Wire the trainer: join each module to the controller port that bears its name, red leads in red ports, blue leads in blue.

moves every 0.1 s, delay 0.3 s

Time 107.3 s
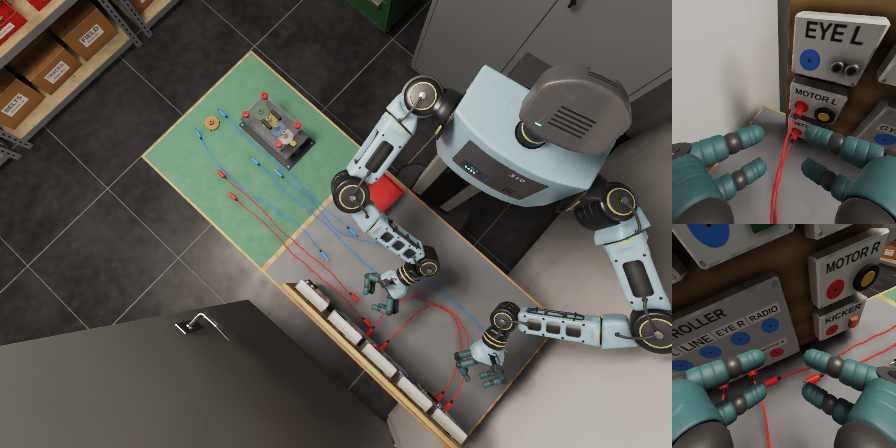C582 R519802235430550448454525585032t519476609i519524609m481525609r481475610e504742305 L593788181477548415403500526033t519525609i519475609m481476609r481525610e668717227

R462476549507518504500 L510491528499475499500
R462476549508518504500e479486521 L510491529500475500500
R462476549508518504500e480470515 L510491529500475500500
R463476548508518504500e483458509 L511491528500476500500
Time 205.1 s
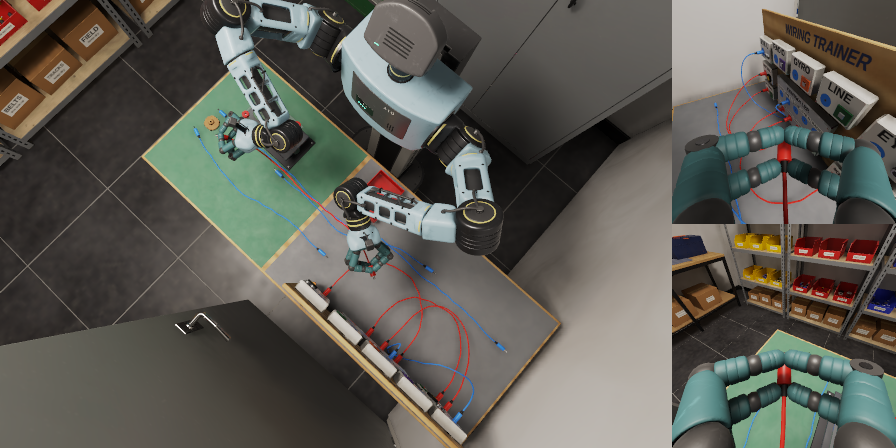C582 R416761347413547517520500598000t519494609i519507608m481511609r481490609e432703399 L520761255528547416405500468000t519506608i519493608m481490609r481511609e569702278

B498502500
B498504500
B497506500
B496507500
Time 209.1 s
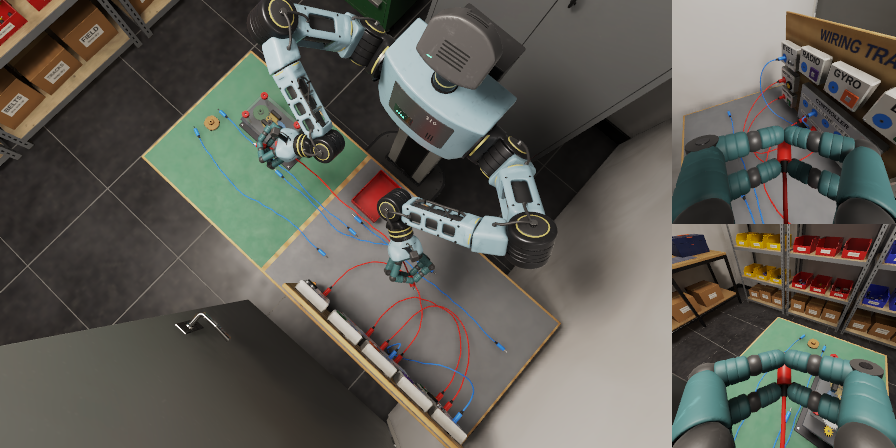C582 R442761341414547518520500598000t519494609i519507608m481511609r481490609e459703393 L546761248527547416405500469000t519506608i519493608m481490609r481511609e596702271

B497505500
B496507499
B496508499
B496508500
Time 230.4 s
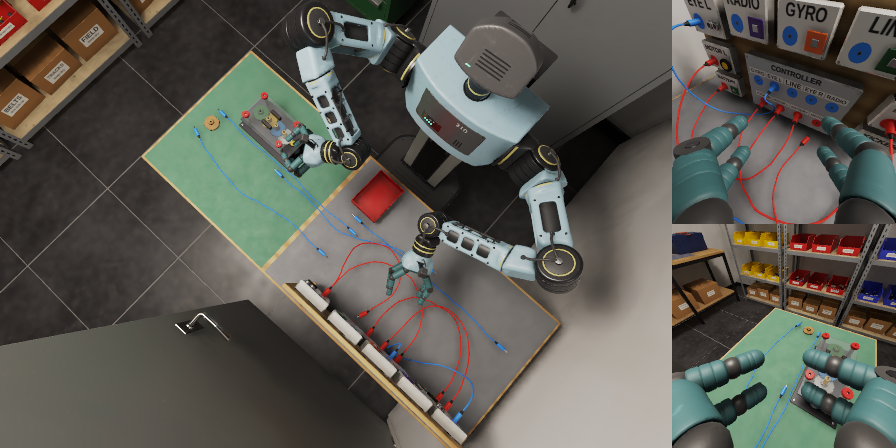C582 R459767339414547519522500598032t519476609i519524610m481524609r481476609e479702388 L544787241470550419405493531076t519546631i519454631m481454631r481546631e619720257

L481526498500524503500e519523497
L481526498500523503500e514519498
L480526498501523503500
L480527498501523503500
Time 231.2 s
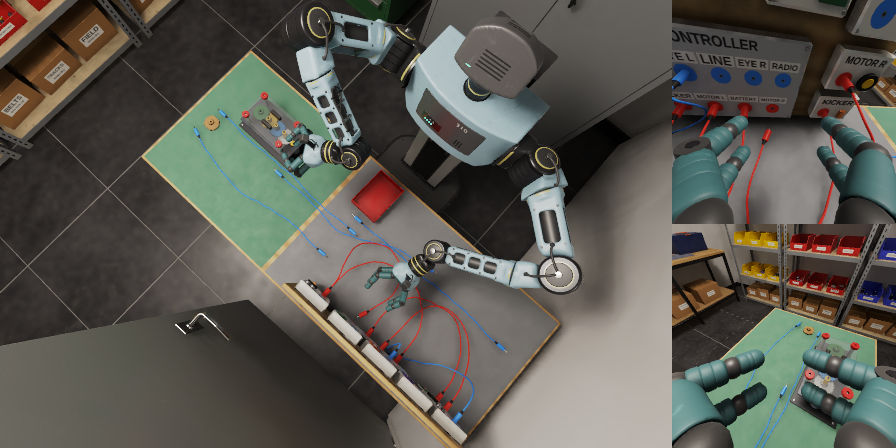C582 R459767339414547519522500598032t519476609i519524610m481524609r481476609e479702388 L529806239430548448435486575076t519546631i519454631m481454631r481546631e629736254

L487530497501509501500
R500500501 L490524498
L494517499
L497508499
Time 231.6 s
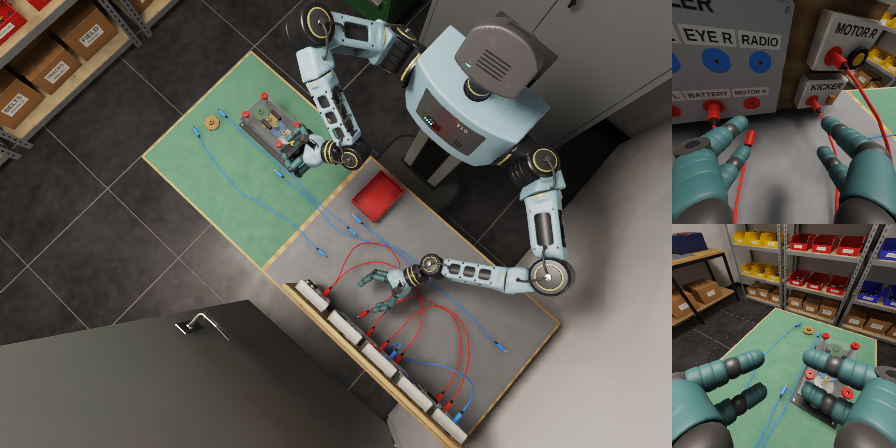C582 R459767339414547519522500598032t519476609i519524610m481524609r481476609e479702388 L523816238420547463451484586076t519546631i519454631m481454631r481546631e628742254

L499503500
hold
hold
hold
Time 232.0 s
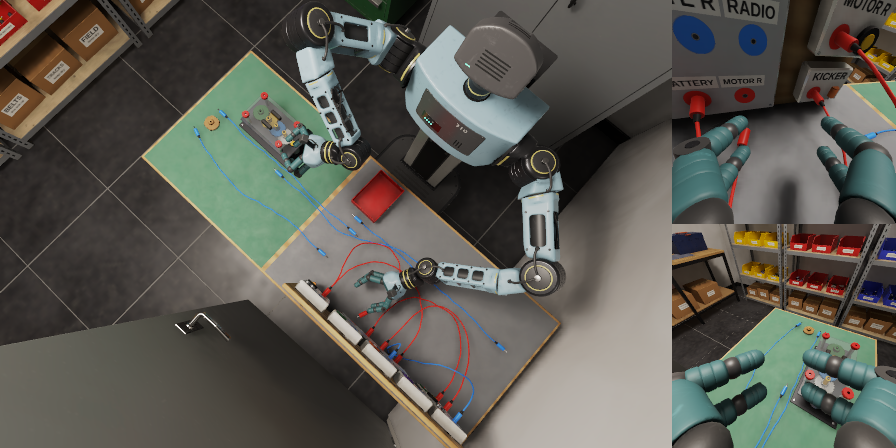C582 R459767339414547519522500598032t519476609i519524610m481524609r481476609e479702388 L520822238418546466454483587076t519546631i519454631m481454631r481546631e625747253

hold
hold
L501499500
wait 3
L500506495499500500500
L500512489
L499517485499501500500
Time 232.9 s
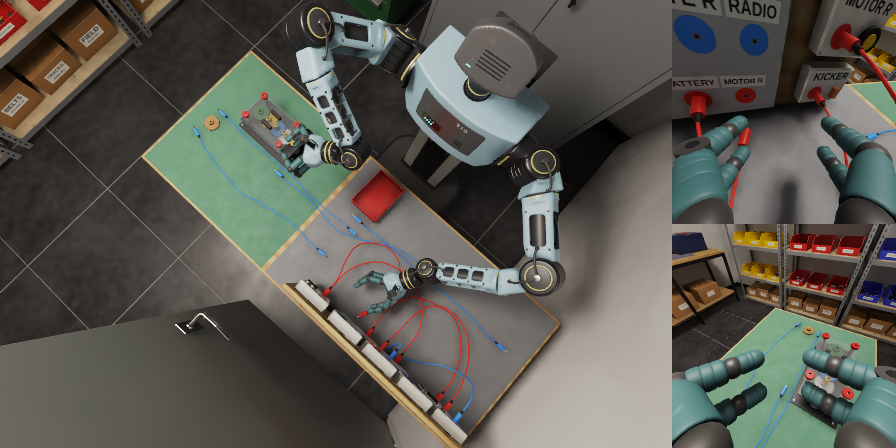C582 R459767339414547519522500598032t519476609i519524610m481524609r481476609e479702388 L520822237418546466454483587076t519546631i519454631m481454631r481546631e624748253

L500518485
L500517489
L501514495
L499510501
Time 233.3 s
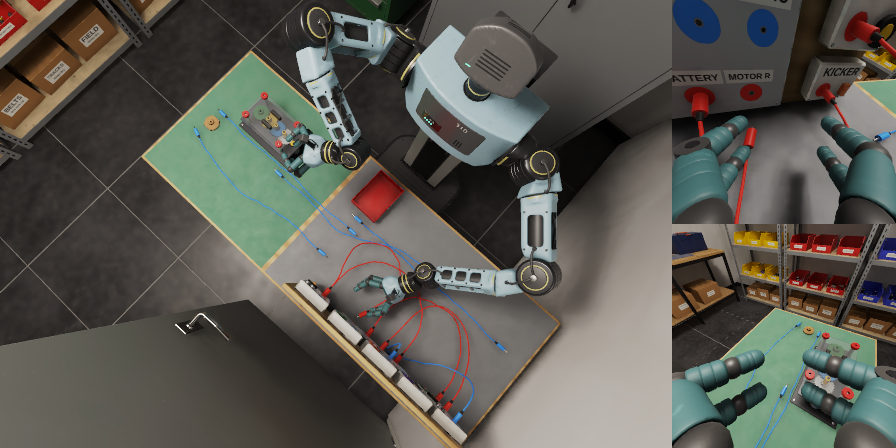C582 R459767339414547519522500598032t519476609i519524610m481524609r481476609e479702388 L520826234418546466454484587076t519546631i519454631m481454631r481546631e624750254

L498506507
L494503513
L492500519
L492498518m500501500
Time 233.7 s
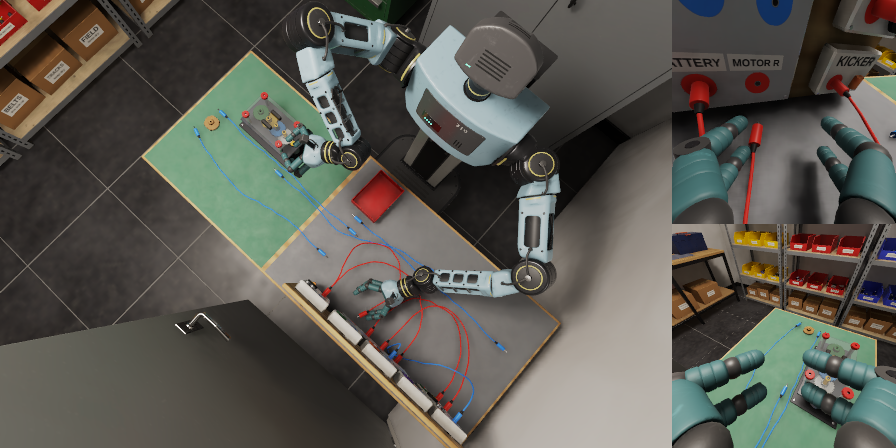C582 R459767339414547519522500598032t519476609i519524610m481524609r481476609e479702388 L520831232418546466454484588076t519546631i519454631m481454631r481546631e623755254

L494495514t500497498i500504495m500506497r500496496
L498491503499498499500t500489487i500515483m500515485r500487484
L502488494497495498500t500485483i500516482m500517482r500484482
L505489486493490496500t500486484i500513485m500513484r500487484
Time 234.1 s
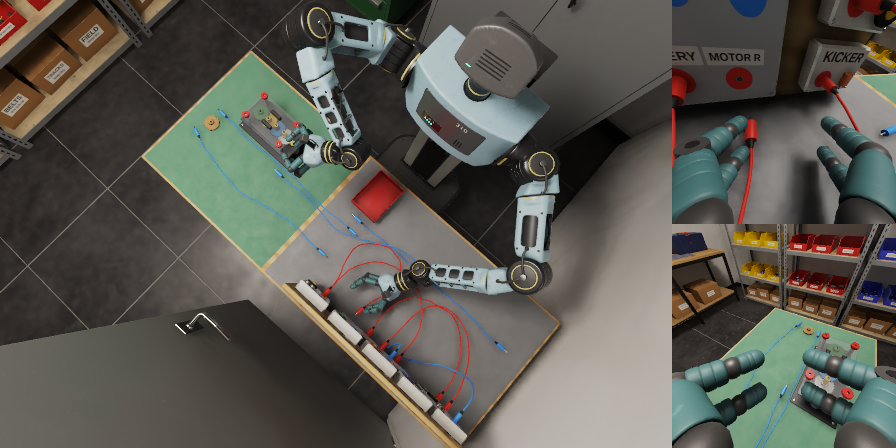C582 R459767339414547519522500598032t519476609i519524610m481524609r481476609e479702388 L517831237418546466454484588075t519546631i519455631m481453631r481546631e620755254

L507492481491486494500t500490489i500508490m500509489r500491489
L506495481490485494500t500498499i500504498m500503499r500497499
L505498484492487494500t500490495i500516492m500516492r500484492
L504499491495492496500t500497498i500504498m500504498r500495498
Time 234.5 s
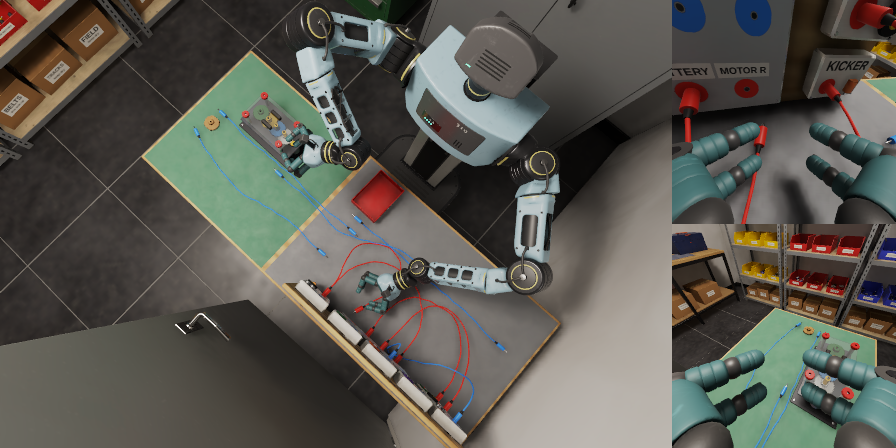C582 R459767339414547519522500598032t519476609i519524610m481524609r481476609e479702388 L518828234422546458448490585041t519529614i519472613m481471614r481529614e618752254

Lt500489492i500515490m500516489r500484489
Lt500503499i500494501m500495500r500505500
Lt500504501
L500499501r500509504
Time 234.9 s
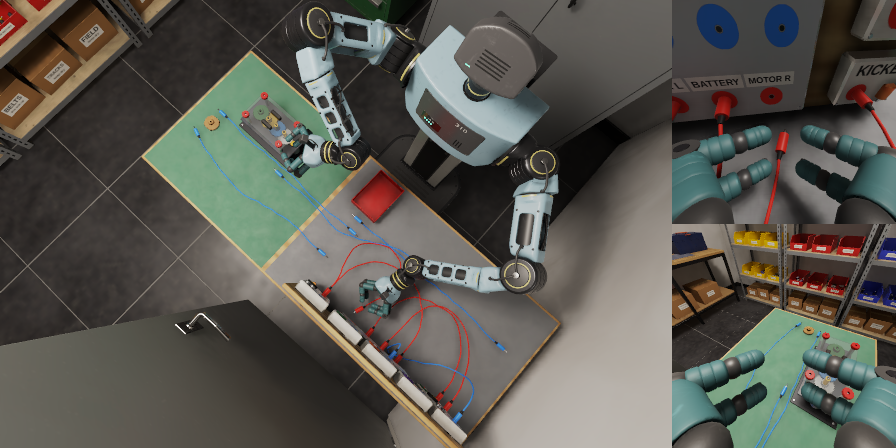C582 R459767339414547519522500598032t519476609i519524610m481524609r481476609e479702388 L519827229432547444437500577024t519522609i519481608m481481609r481519608e614749254

Lt500502501
Lm500498501
L500500500t500495500i500505500m500504500r500495500
L497503497i500505500m500505500
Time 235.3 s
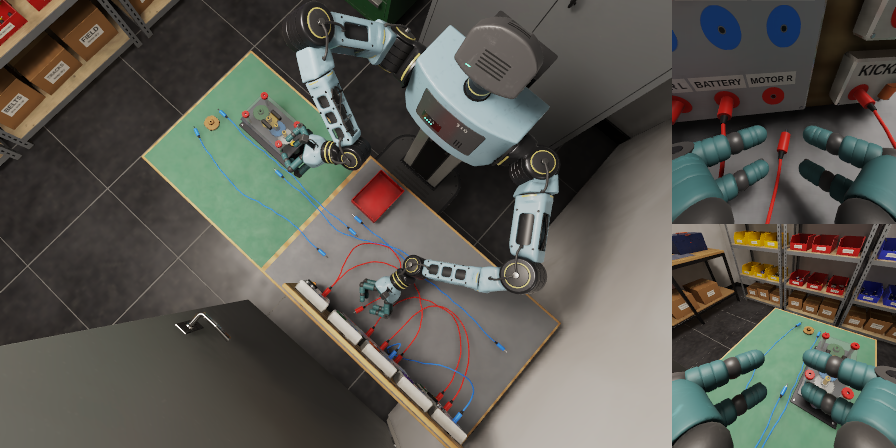C582 R459767339414547519522500598032t519476609i519524610m481524609r481476609e479702388 L520827229432547444436500577031t519524609i519477609m481477608r481523609e613749254

L494506494t500495500i500505500r500495500
L491510491r500498500
L490511490500499500500t500495497i500507496m500507496r500493496
L491510491t500498500i500502500m500503500r500498500
L494508494t500495497i500507496m500507496r500492496
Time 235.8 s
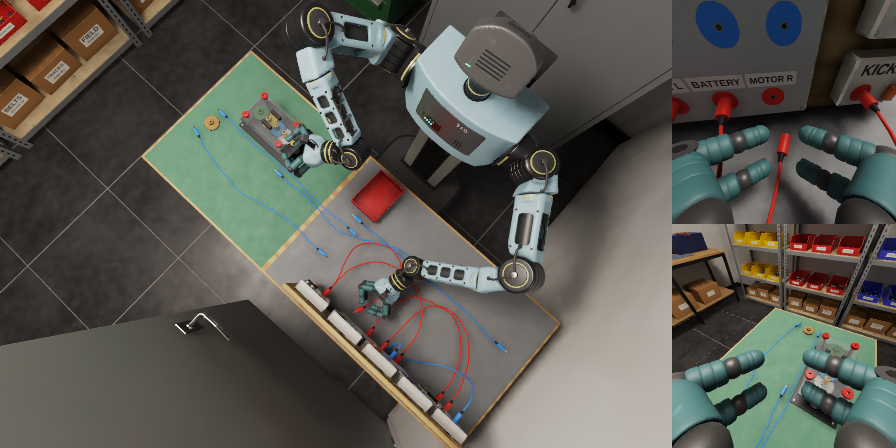C582 R459767339414547519522500598032t519476609i519524610m481524609r481476609e479702388 L519828228432547444436500577023t519519609i519480609m481481609r481519609e612750254

L497504496t500501501i500499501m500499501r500501501
Li500499502m500498503r500502502
Lt500502502
Lm500498503
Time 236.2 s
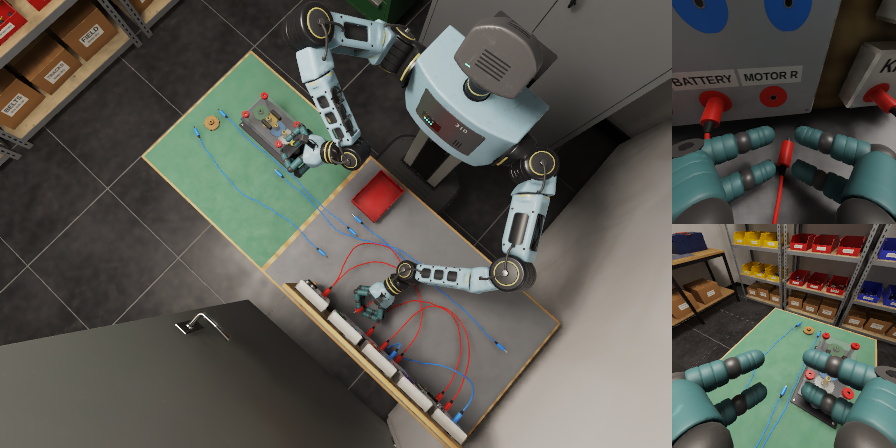C582 R459767339414547519522500598032t519476609i519524610m481524609r481476609e479702388 L515832224433547443436500576014t519515608i519485607m481485607r481514607e608753255

hold
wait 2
L501500501
Lm500500499
hold
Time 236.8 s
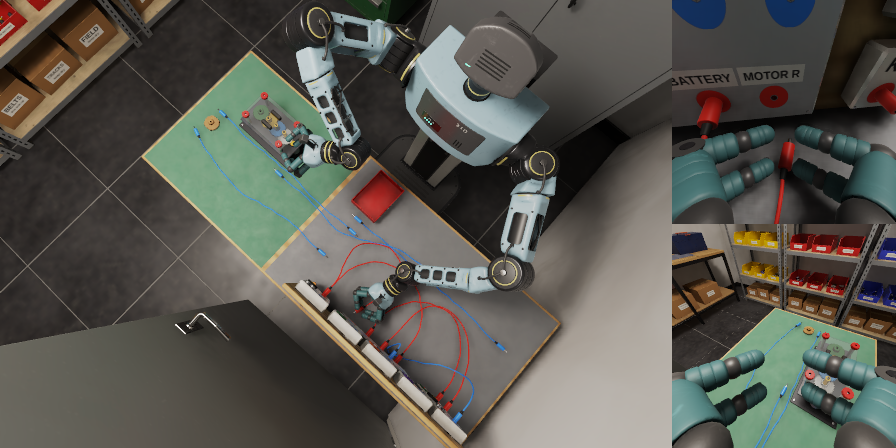C582 R459767339414547519522500598032t519476609i519524610m481524609r481476609e479702388 L515832224433547443436500577016t519517609i519484609m481483610r481516609e608753255

hold
L500502501
L500504501m500501499
L500506501500501501500
L501506501
L501505501
L501504501500500500500
L500503501
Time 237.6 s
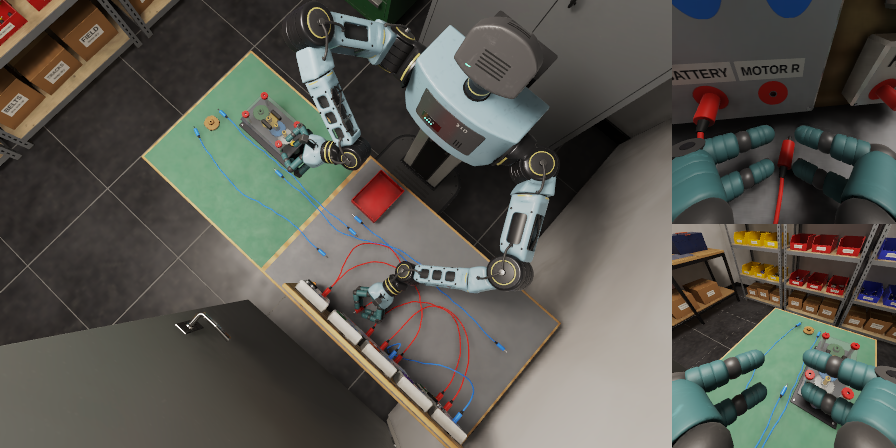C582 R459767339414547519522500598032t519476609i519524610m481524609r481476609e479702388 L515834224432547443436500577016t519517609i519484609m481483609r481516609e607755256

hold
Li500499500
hold
Lt500495500i500505500m500505500r500495500
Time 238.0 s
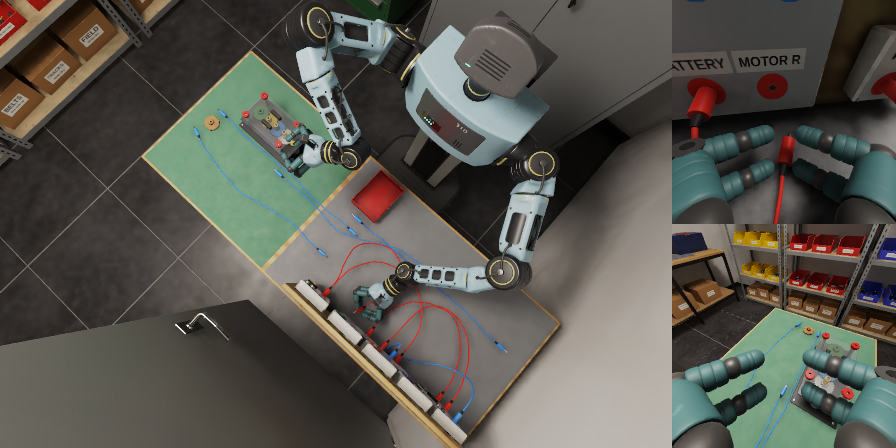C582 R459767339414547519522500598032t519476609i519524610m481524609r481476609e479702388 L515835224432547444436500577016t519517609i519484609m481483609r481516609e607756256

hold
Lt500495500i500505500r500495500
Lt500495500i500505500m500505500r500495500
Lt500495500i500505500m500499500r500500499
Lt500495500i500505500m500499500r500501500
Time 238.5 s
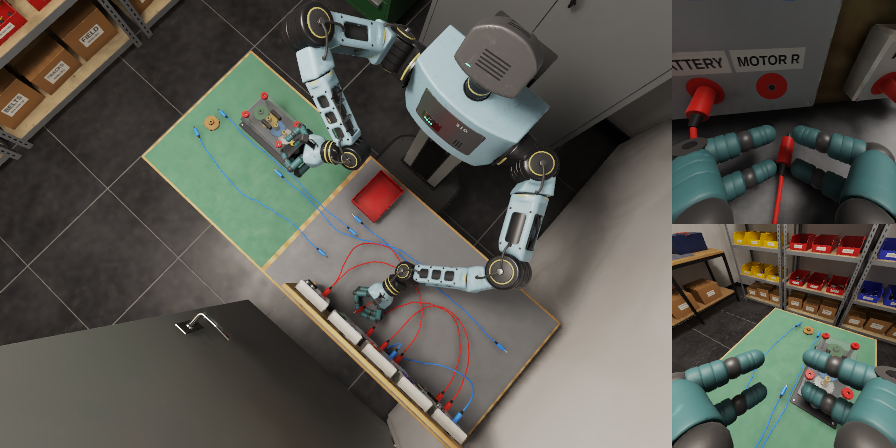C582 R459767339414547519522500598032t519476609i519524610m481524609r481476609e479702388 L515835224432547444436500577011t519513609i519486609m481486609r481513609e607756256

Lt500495500i500505500
Lt500495500i500505500
Lt500495500i500506500
Lt500495499i500506499
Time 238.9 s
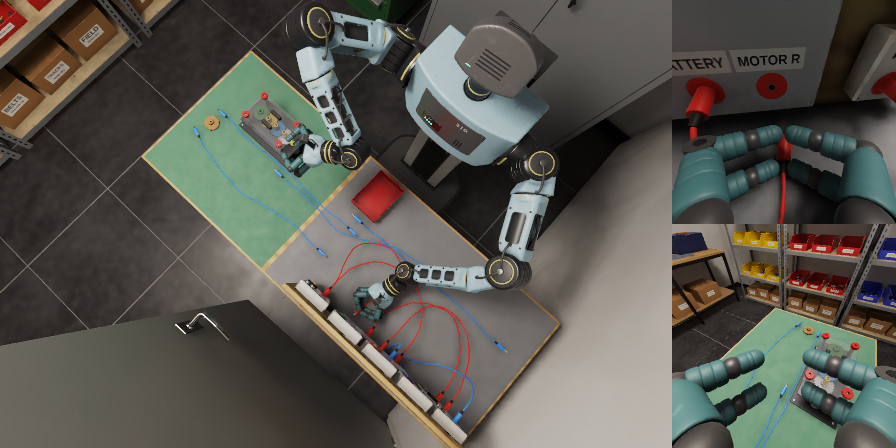C582 R459767339414547519522500598032t519476609i519524610m481524609r481476609e479702388 L515836224432547444436500577000t519507609i519492609m481488609r481511609e607756256

Lt500498498i500503497m500501500r500499500
Lt500493493i500511490m500509495r500491495
L502498502t500487487i500520480m500518486r500482486
L504495504t500482480i500525468m500523475r500477475
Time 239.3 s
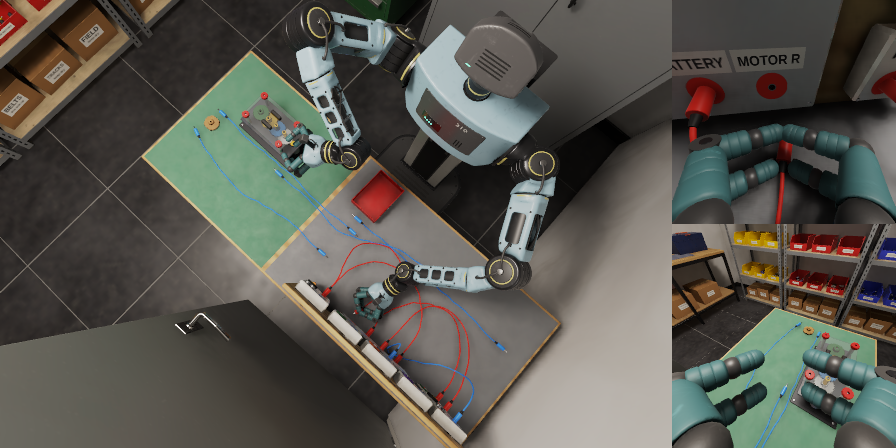C582 R459767339414547519522500598032t519476609i519524610m481524609r481476609e479702388 L515836224432547444436500577000t519505611i519493612m481487609r481512609e607756256

L507487507t500482480i500526466m500524472r500476472
L508478508500499500500
L506470506500497500500t500483482
L502468500500492500500i500525467
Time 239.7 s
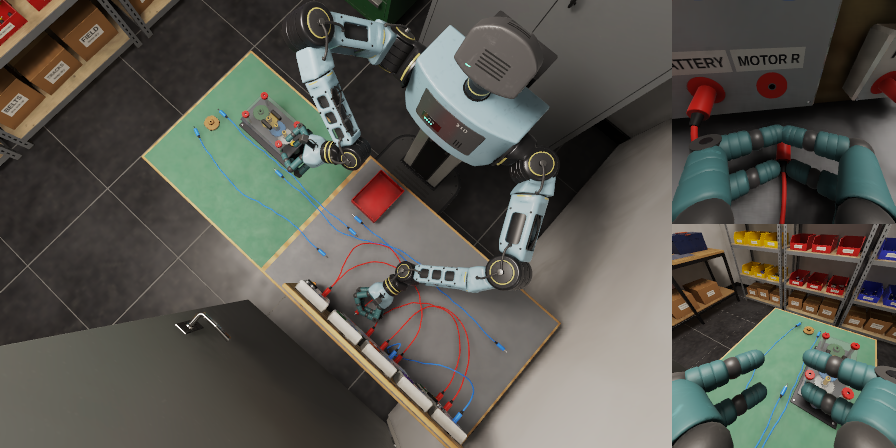C582 R459767339414547519522500598032t519476609i519524610m481524609r481476609e479702388 L515835224432547444436500577000t519503608i519494610m481489608r481510608e607755256

L499473495500490500500
L497482493500490500500
L498490495500492500500
Lt500485485i500523472m500522477r500478476
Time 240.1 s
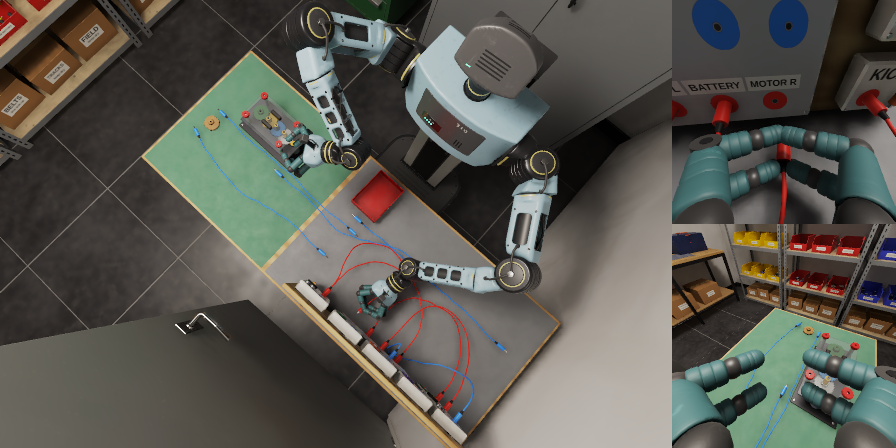C582 R459767339414547519522500598032t519476609i519524610m481524609r481476609e479702388 L517827226434547441433500575000t519503608i519494610m481489608r481510608e611750254

Lt500488488i500520477m500520481r500480481
L500498500t500491491i500517482m500517486r500484486
Lt500494493i500513486m500513490r500487489
Lt500497496i500508491m500509494r500491493
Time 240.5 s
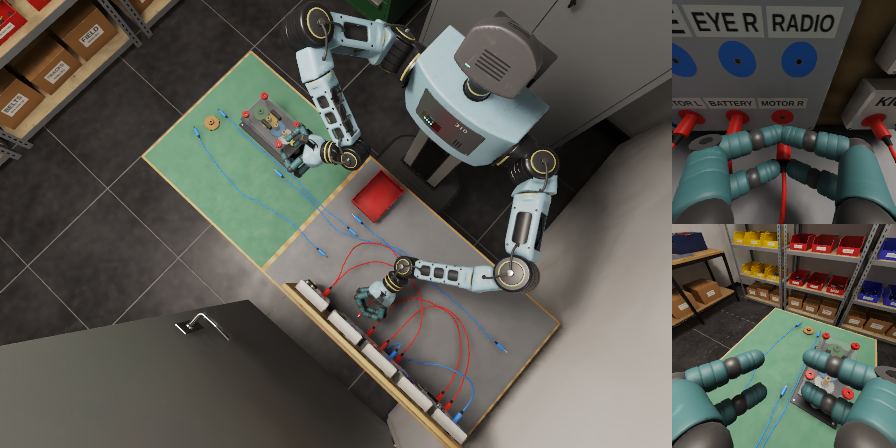C582 R459767339414547519522500598032t519476609i519524610m481524609r481476609e479702388 L517822224440547435426500568000t519503608i519494610m481489608r481510608e609747254

Lt500500498i500503496m500504497r500496497
Lt500502500i500499499m500501499r500499499
L499500499499499501500
L497500497
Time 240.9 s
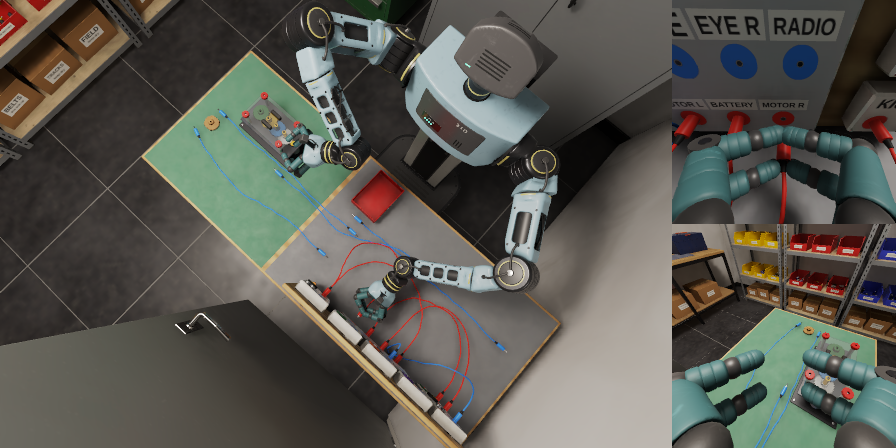C582 R459767339414547519522500598032t519476609i519524610m481524609r481476609e479702388 L516822223441547435426500567000t519505607i519494609m481489608r481510609e608747254

L496500495499499501500
L495500495499499501500t500497498i500506495m500506496r500494496
L496500495t500490491i500515484m500516486r500483486
L497500496t500488488i500518479m500520481r500480480
L497499497t500492492i500513486m500517485r500483485
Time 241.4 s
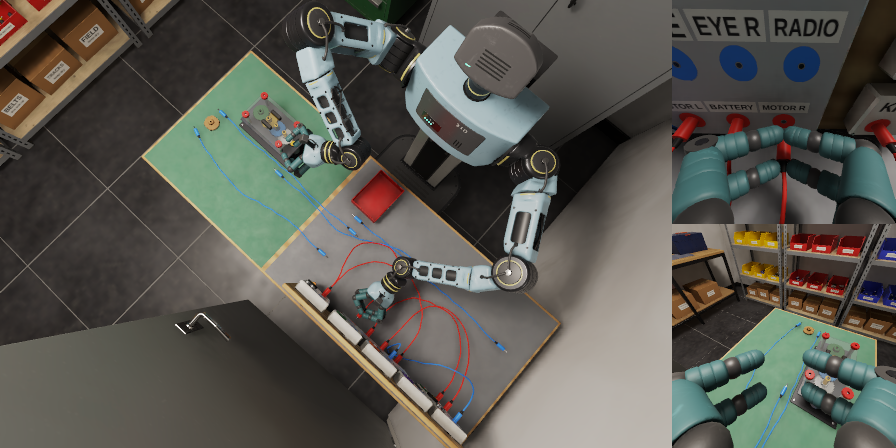C582 R459767339414547519522500598032t519476609i519524610m481524609r481476609e479702388 L515822222441546434425500567000t519507608i519492609m481489608r481510609e607748255

L497499497t500496497i500508492m500513490r500487489
L497499497t500499499i500504496m500509493r500491493
L497499497t500502502i500499500m500504498r500496497
L498499498t500504503i500496502m500501500r500499499
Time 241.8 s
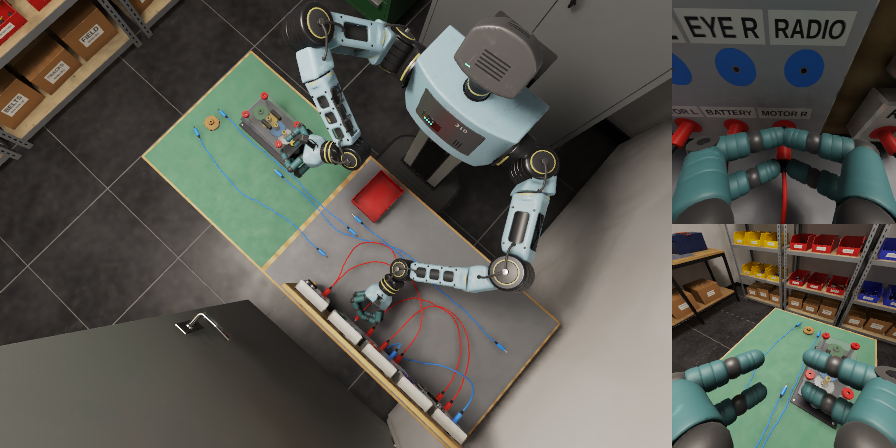C582 R459767339414547519522500598032t519476609i519524610m481524609r481476609e479702388 L514822220441545433425500566000t519504605i519495606m481489608r481510609e606749255

L498499498t500503502m500501499
hold
Lt500493494i500510491m500512491r500488491
Lt500485487i500520479m500520481r500480481
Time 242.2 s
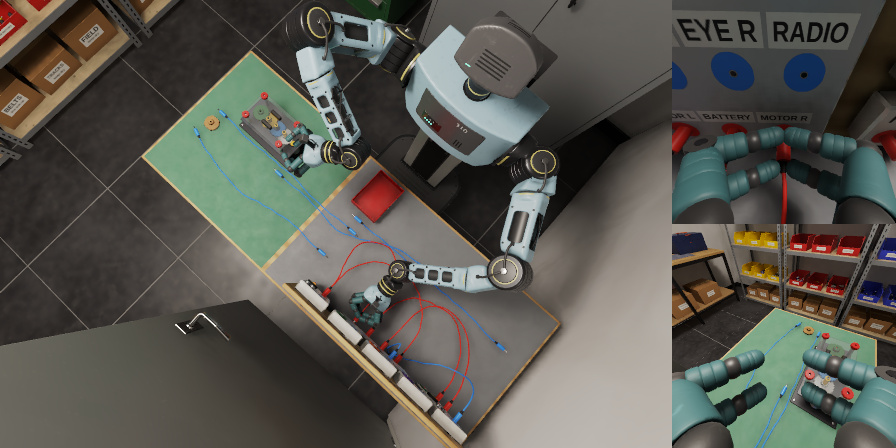C582 R459767339414547519522500598032t519476609i519524610m481524609r481476609e479702388 L513822219441545433425500566000t519507607i519493607m481489608r481510608e605749255

Lt500484483i500522473m500524473r500476472
Lt500489489i500517481m500522477r500478476
Lt500492493i500513487m500520482r500481482
L499500498t500495496i500510491m500517486r500484486
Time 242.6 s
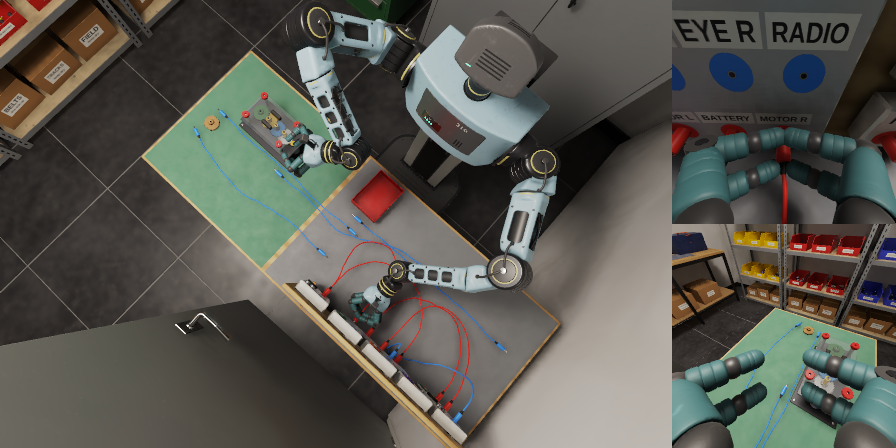C582 R459767339414547519522500598032t519476609i519524610m481524609r481476609e479702388 L513822219441545433425500566000t519505605i519495604m481489608r481510608e605749255

L497500496t500498498i500506495m500513490r500487490
L496500494t500501500i500502498m500509494r500491494
L494500492t500502502i500498502m500504498r500496498
L493500491t500503503i500495504m500501500r500499500
L492500490i500496503
L491500489t500500501i500499500m500503499r500497499
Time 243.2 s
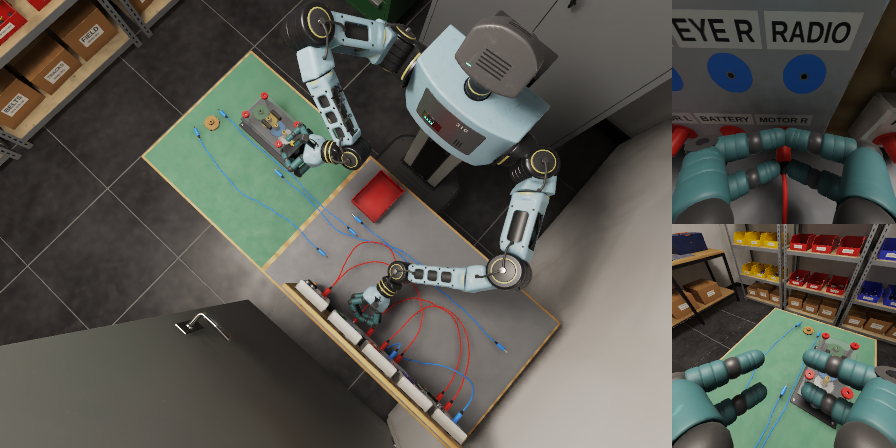C582 R459767339414547519522500598032t519476609i519524610m481524609r481476609e479702388 L512823219441546433425500566000t519506605i519495604m481489608r481510608e604749255

L492501490t500498500i500502500r500497500
Lt500496499i500504499
Li500504499
Lt500497500i500504499m500504501
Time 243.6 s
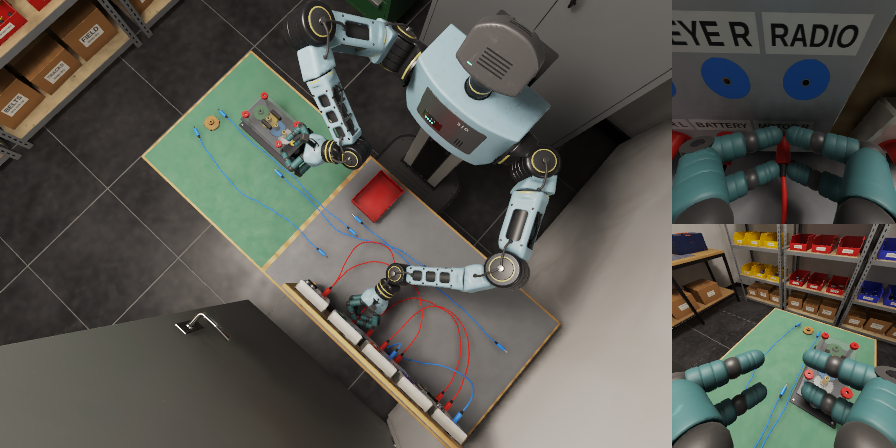C582 R459767340414547519522500598032t519476609i519524610m481524609r481476609e479702388 L511823217441546434425499566002t519509607i519491607m481488606r481510606e603750256

Lt500499500i500501500m500502502r500499502
Lt500499500i500501500
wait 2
L495500493t500501500i500500499r500499503
L496500494t500506500i500495500m500500503r500501503
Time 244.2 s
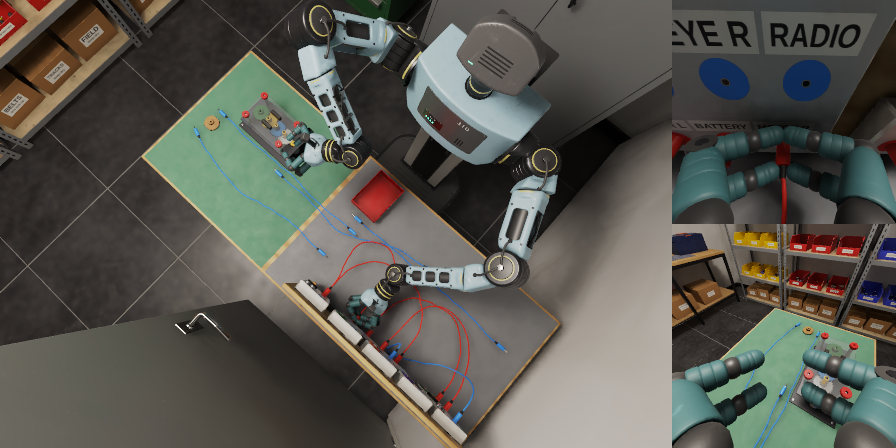C582 R460766340414546519522500598032t519476609i519524610m481524609r481476609e479702388 L511823217441546434425500566000t519506608i519493608m481488605r481510605e602750256

L498500496t500511501i500490501m500497504r500504504
L500500498t500510501i500490501r500505504
L503498502i500494501m500496505r500506505
L506496506t500502500m500495505
L512491513t500499500r500503503
L518485520i500501500m500499501r500501501e512487496
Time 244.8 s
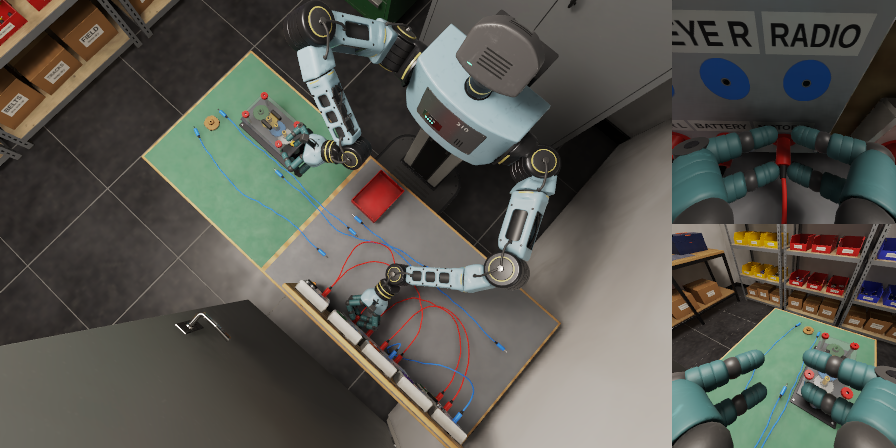C582 R459767340414547519522500598032t519476609i519524610m481524609r481476609e479702388 L511823217441546433425500566014t519515609i519485609m481488605r481512606e603750256

L524478526m500501500r500499500e519484495
L528474530500499500500t500507500i500494500m500494499r500506499e524482495
Re501501498 L531469531500497500500t500509500i500491500m500492499r500508499e527481496
L532466530500494500500t500507500
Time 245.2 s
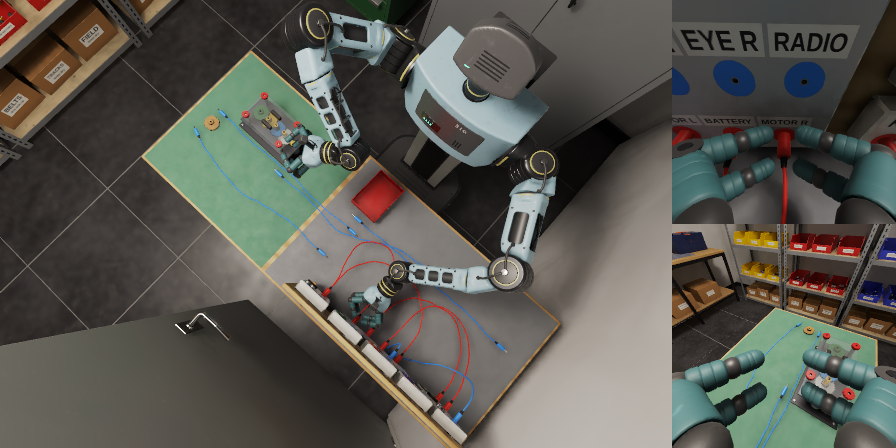C582 R459767339414547519522500598032t519476609i519524610m481524609r481476609e479702388 L514820220441545433425500566017t519517609i519483609m481484610r481516610e606747255

R500499500 L532465524500488500500i500496500
R501498500 L530465518500483500500i500499500
L529465513500479499500
L528465510500478499500
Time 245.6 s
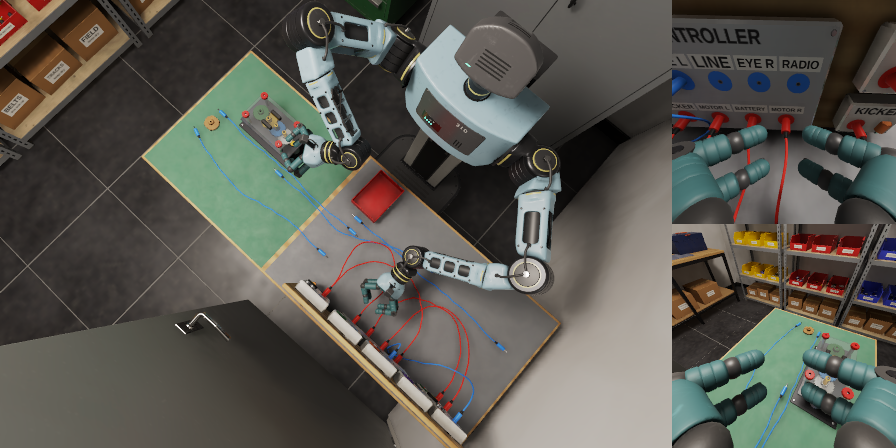C582 R459767339414547520522500598032t519476609i519524610m481524609r481476609e479702388 L524811230443545432423499564031t519524609i519477609m481478609r481522609e615741253

R500499500 L528465509500477499500
R500498500 L528466509500476499500
R501498500 L528465509500476499500
R501498500 L528465510500476499500
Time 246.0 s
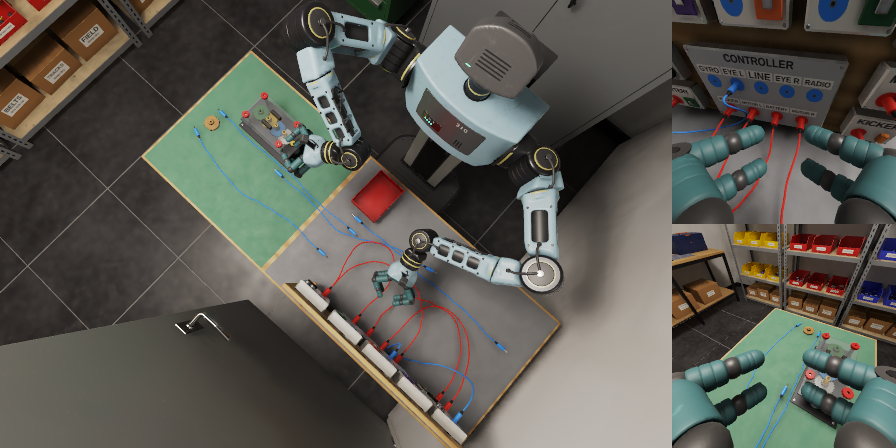C582 R459766339414547519522500598032t519476609i519524610m481524609r481476609e479702388 L534799235458545421411499546033t519525609i519475609m481476609r481524609e619736253

L528465510500476500500
R501498500 L528466510500476500500e489483504
L528466510500476499500e488475506
R501498499 L528465510500476499500e487468509
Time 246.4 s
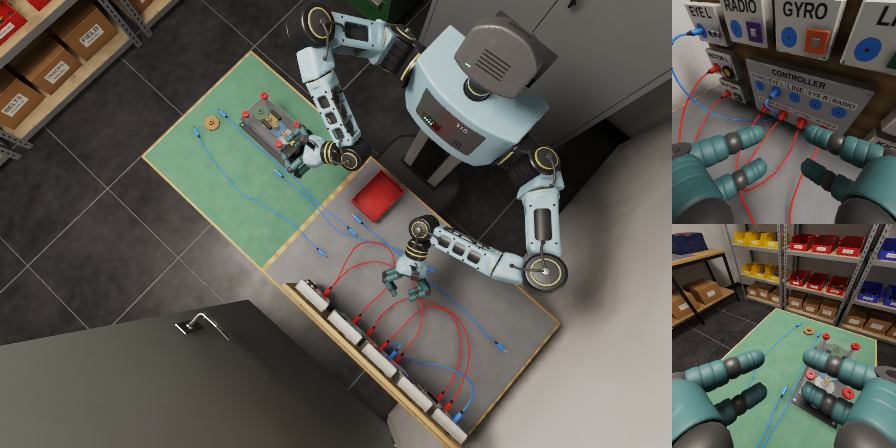C582 R459766339414547519522500598032t519476609i519524610m481524609r481476609e479702388 L544787238481546413402500521033t519525609i519475609m481476609r481524609e617732254

L528465511500476499500e489465511
L526467510500477499500e491461514
L522473509499481499500e491465515
R501499500 L516481507499486500500e493473513
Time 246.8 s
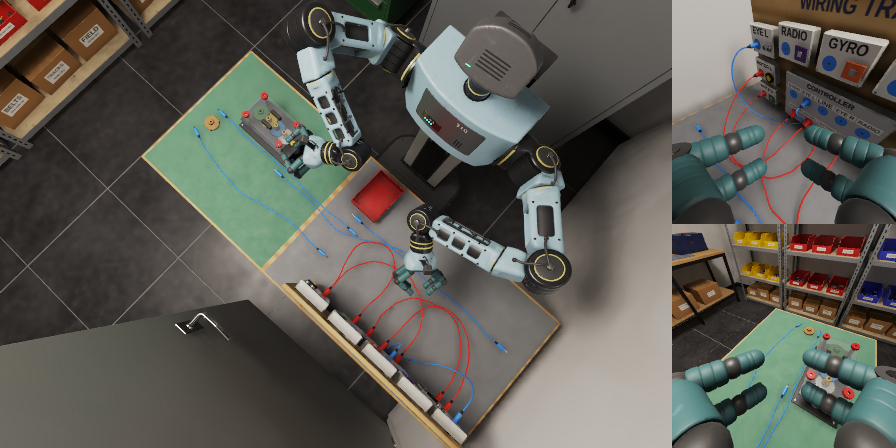C582 R459766338414547520522500598032t519476609i519524610m481524609r481476609e479701388 L554776241505546412400500494033t519525609i519475609m481476609r481524609e615725256

L509489504500492500500e496484508
L505495502
L502498501
hold
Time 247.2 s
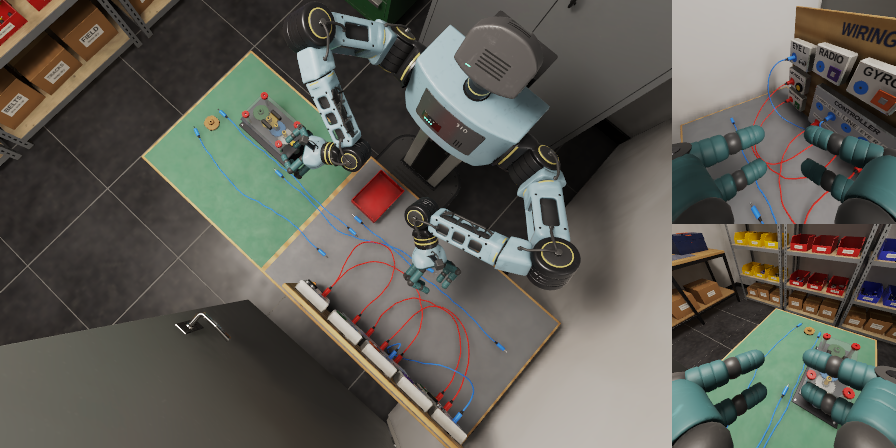C582 R459765338414547520522500598032t519476609i519524610m481524609r481476609e480701388 L562766244524546414404500473033t519525609i519475609m481476609r481524609e613713260

hold
hold
hold
hold
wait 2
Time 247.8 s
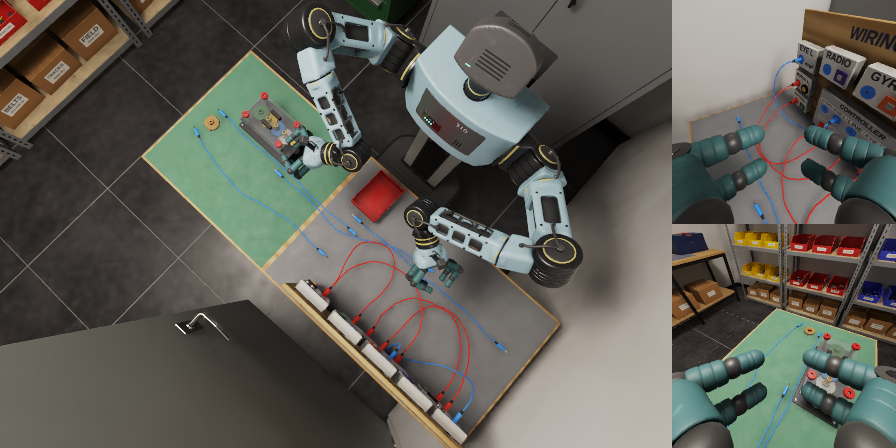C582 R459765338414547519522500598032t519476609i519524610m481524609r481476609e480701387 L563765244527546416405500469033t519525609i519475609m481476609r481524609e612711261

R500507500500503500500 L502507503500498500500e492498503
R498516500500507499500 L503516506500495500500e485496505
R494528500500512499500 L504528510500492500500e474496508
R491537500500517500500 L505536512500489500500e466497510
R490544499500520500500 L506543515500487500500e462504509
R491547499500522500500 L508547516500485501500e463515505
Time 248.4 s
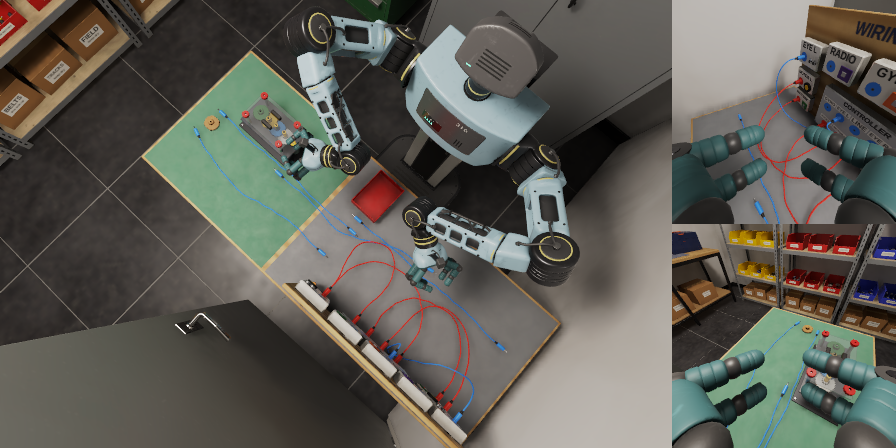C582 R459769338415547524527500596032t519476609i519524610m481524609r481476609e479702385 L563768245530546416406500466033t519525609i519475609m481476609r481524609e610711262

R491548499499522500500 L508549517501485501500
R491548499499522500500 L509549517501485501500
R491549499499522500500 L508549517501485500500
R491549499500522500500 L508549517501485500500
